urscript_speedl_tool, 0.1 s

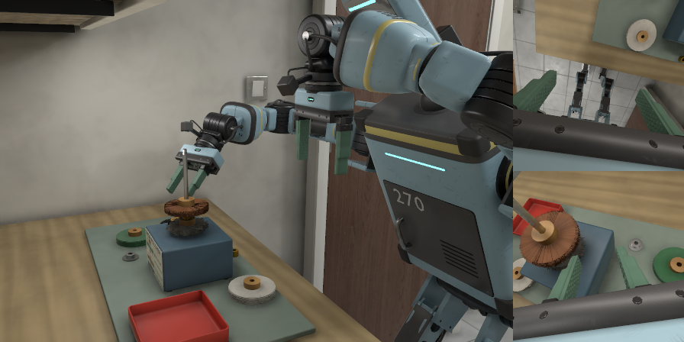R -183 324 1062, -42 64 -64, -84 -1 54, 50. L 114 181 780, 0 100 0, -44 0 90, 110. Base. Camera 507, 0 25 97, 100 -1 0

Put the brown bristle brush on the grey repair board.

speedl(in_tool([0.104, -0.182, -0.021, -0.25, -0.04, 0.22]), a=5) # right
rq_move(140) # right
speedl(in_tool([0.000, 0.000, 0.000, 0.00, 0.00, 0.00]), a=5) # left
rq_move(0) # left
set_base([0.000, 0.000, 0.00])
